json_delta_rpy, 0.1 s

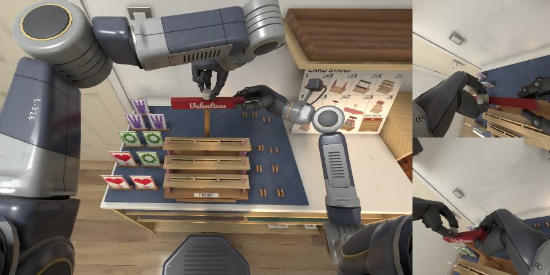R 507 -99 306, -2 97 -26, 100 2 -1, 18, tips 15 31 124, 21 63 126, 4 64 125, -12 64 122, -27 66 109. L 509 -9 346, -9 17 -98, -84 -54 -2, 19, tips 15 -29 124, 24 -60 125, 7 -66 125, -10 -42 56, -22 -42 51. Base. Head 0 54. Camera 107 -2 682, 58 0 -82, 0 -100 0

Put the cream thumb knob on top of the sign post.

{"right": {"grip": 0.18}, "left": {"position": {"x": 0.8, "y": 0.1, "z": -2.0}, "grip": 0.05}}
